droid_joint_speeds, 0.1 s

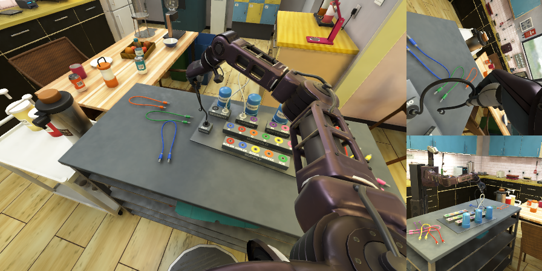R joints 81 42 -68 74 83 -62 -37, 643 -189 227, 29 -17 -94, 51 86 0, 0, tips 13 33 106, 14 48 107, 5 38 53, -8 36 47, -18 35 43. Torso joints 723. Base. Head -20 50. Camera 124 -29 580, 61 -22 -77, -34 -94 0

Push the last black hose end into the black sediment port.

[0.09, -0.40, 0.07, -1.01, 0.08, 0.01, -0.51, 1.00, 0.000, 0.000, 0.000, 0.000, 0.000, 0.000, 0.000, 0.000, 0.000, 0.000, 0.000, 0.000, 0.000, 0.000, 0.000, 0.000, 0.000, 0.000, 0.00, 0.00, 0.00]
